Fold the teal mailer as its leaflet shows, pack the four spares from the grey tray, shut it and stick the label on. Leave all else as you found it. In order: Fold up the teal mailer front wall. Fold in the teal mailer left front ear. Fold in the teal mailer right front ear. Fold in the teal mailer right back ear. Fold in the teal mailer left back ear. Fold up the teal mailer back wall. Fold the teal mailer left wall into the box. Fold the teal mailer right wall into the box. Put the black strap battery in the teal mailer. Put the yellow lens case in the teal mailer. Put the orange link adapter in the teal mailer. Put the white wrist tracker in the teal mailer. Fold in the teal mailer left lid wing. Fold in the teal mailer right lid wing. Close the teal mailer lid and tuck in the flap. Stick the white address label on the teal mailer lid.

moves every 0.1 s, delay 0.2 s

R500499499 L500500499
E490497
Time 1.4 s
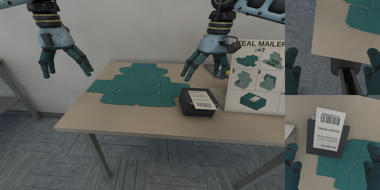C537 R554547341500600500401500489112t519434631i519566631m481566631r481434631e590511276 L435542339500600500599500511112t519566631i519434631m481434631r481566631e417509267 E493536

E465489
E431478
E402468
E388463
L500499498 E395466
E422474
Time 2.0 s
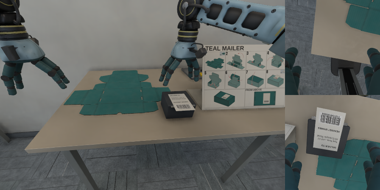C533 R527548350500600500405500467112t519434631i519566631m481566631r481434631e577513294 L413544322500600500595500533112t519566631i519434631m481434631r481566631e410510248 E481532

hold
hold
hold
hold
hold
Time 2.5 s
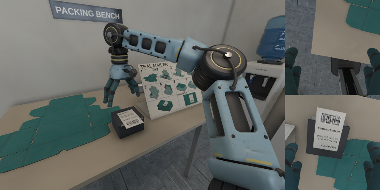C525 R478551351500600500425500434112t519434631i519566631m481566631r481434631e545516318 L382547282500600500575500566112t519566631i519434631m481434631r481566631e408514213 E459525

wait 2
L500499499
R500495499e499496500 L500495499e500497502
R500490499e499490500 L501490499e500491502
R500483498e499483500 L501483499e500484501
R501477498e499478501 L501477499e500478502
R501471498e498474500 L500472499e500475502
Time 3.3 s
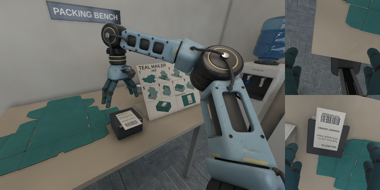C525 R477551350500600500425500433112t519434631i519566631m481566631r481434631e544516318 L382547281500600500575500566112t519566631i519434631m481434631r481566631e408514212 E458525

R501466499e497471500 L500467499e501473504
R500465499e496470499 L500465499e502472504
R500467499e497471500 L501467499e501472503
R500470499e498472500 L501470498e500472502
R501472499e498472500 L501472498e500473501
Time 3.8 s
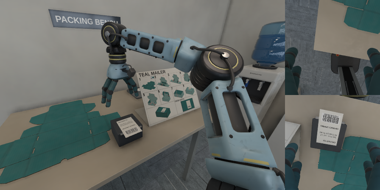C525 R477550350500600500425500433112t519434631i519566631m481566631r481434631e544516318 L382546281500600500575500566112t519566631i519434631m481434631r481566631e409514213 E458525

R500472499e498473500 L500472498e500474502
R500473499e498473500 L500473499e500474502
R500472499e498473501 L501473499e500474502
R501473499e499473501 L501474499e499474502
R501472499e499473501 L501473499e500474502
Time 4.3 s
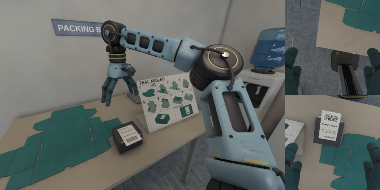C525 R477550350500600500425500433112t519434631i519566631m481566631r481434631e543516318 L382545281500600500575500566112t519566631i519434631m481434631r481566631e409514213 E458525

R501472499e499473500 L500472499e500474502
R500471499e498473500 L500471499e500473502
R500472499e498472500 L500471498e500473502
R500472498e498473500 L501472498e500473501
R501472498e498473500 L501472498e500474502
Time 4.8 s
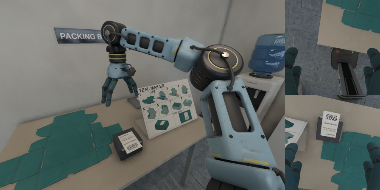C525 R477550350500600500425500433112t519434631i519566631m481566631r481434631e544516318 L382545281500600500575500566112t519566631i519434631m481434631r481566631e409514213 E458525

R501473498e499474501 L501473499e500474502
R501473499e499473501 L501473499e500474502
R500472499e498473501 L501473499e500473502
R500472499e498472500 L500472498e500473502
R500474499e499473501 L500474498e499474501
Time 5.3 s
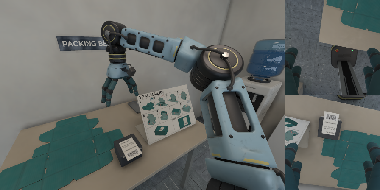C525 R477550350500600500425500433112t519434631i519566631m481566631r481434631e544516318 L382545281500600500575500566112t519566631i519434631m481434631r481566631e409514213 E458525

R501479498e500475501 L500479498e498475499
R501485499e500481502 L501485499e498481500
R501491499
L501496499
hold
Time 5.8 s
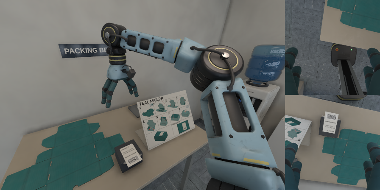C525 R477551350500600500425500433112t519434631i519566631m481566631r481434631e544516318 L382547281500600500575500566112t519566631i519434631m481434631r481566631e408514212 E458525

hold
hold
hold
B504502499
B512505496
B522508493
